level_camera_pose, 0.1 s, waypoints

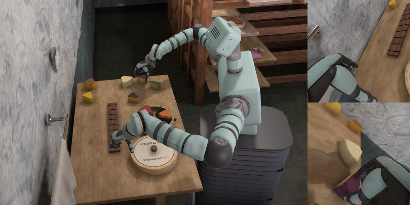R -93 1032 1551, 0 100 0, -95 0 32, 37, tips 13 5 104, 13 73 105, 5 36 60. L -147 902 844, 0 100 0, 95 0 -30, 55, tips 13 6 104, 13 -85 105, 6 -37 62. Base. Camera 1098, -1 62 78, 100 2 0
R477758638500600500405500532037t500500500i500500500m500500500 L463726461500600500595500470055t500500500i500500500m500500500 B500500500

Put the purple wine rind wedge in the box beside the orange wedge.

R477758638500600500405500532022t500513500i501488500m500500498 Lt500501500
